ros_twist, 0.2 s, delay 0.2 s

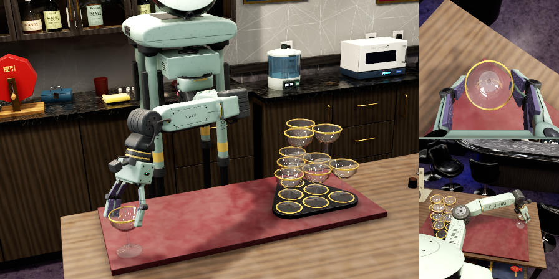R 826 -370 124, 25 -34 -91, -81 -59 0, 83. Base. Camera 1957 -476 714, -90 27 -33, 30 95 -5

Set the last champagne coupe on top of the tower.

twist: {linear: {x: -0.002, y: 0.000, z: 0.070}, angular: {x: 0.00, y: 0.00, z: 0.00}}
gripper: {position: 0.077}
cmd_vel: {linear: {x: 0.000, y: 0.000}, angular: {z: 0.00}}
